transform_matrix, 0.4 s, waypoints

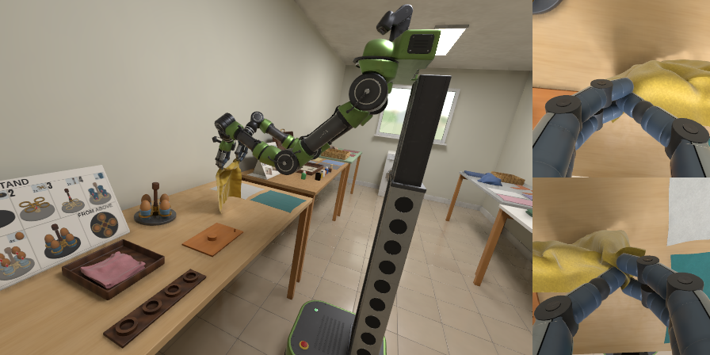R 711 -35 1099, 24 0 -97, -1 -100 0, 0, tips 0 -5 145, 12 5 148, -12 6 146. L 714 132 1081, 24 0 -97, 1 -100 0, 0, tips 0 4 144, 12 1 146, -12 -5 146. Base. Camera 26 1184 1381, 37 -89 -26, -91 -41 11
right matrix: 0.971 -0.013 0.239 0.711 -0.013 -1.000 -0.001 -0.035 0.239 -0.002 -0.971 1.099; gripper: 0.000; thumb: 0.000 -0.005 0.145; index: 0.012 0.005 0.148; middle: -0.012 0.006 0.146
left matrix: 0.970 0.006 0.241 0.714 0.006 -1.000 0.004 0.132 0.241 -0.002 -0.970 1.081; gripper: 0.000; thumb: 0.000 0.004 0.144; index: 0.012 0.001 0.146; middle: -0.012 -0.005 0.146
base: 0.000 0.000 0.000

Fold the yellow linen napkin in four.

right matrix: 0.971 -0.005 0.238 0.735 -0.005 -1.000 0.001 -0.037 0.238 -0.002 -0.971 1.113; thumb: 0.000 0.020 0.131; index: 0.012 -0.017 0.136; middle: -0.012 -0.012 0.137
left matrix: 0.970 0.007 0.244 0.735 0.006 -1.000 0.003 0.133 0.244 -0.002 -0.970 1.093; thumb: 0.000 -0.017 0.131; index: 0.012 0.017 0.136; middle: -0.012 0.014 0.137
base: 0.000 -0.001 0.000
